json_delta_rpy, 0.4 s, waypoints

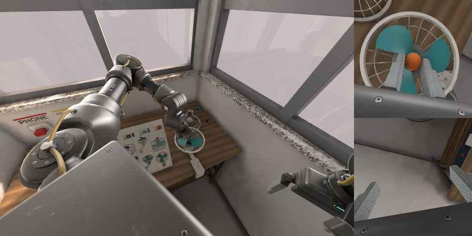R 355 -152 336, 0 0 -100, 0 100 0, 110. L 473 260 168, 47 -10 -88, -21 -98 0, 25. Base. Head 40 45. Camera 112 53 711, 55 45 -70, 64 -77 0

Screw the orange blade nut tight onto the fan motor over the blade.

{"right": {"position": {"x": 0.5, "y": -0.3, "z": -0.2}}, "left": {"position": {"x": 0.4, "y": -1.6, "z": -0.7}, "grip": 0.00}, "base": {"forward": -0.2, "left": 0.0, "turn_left": 0.0}}
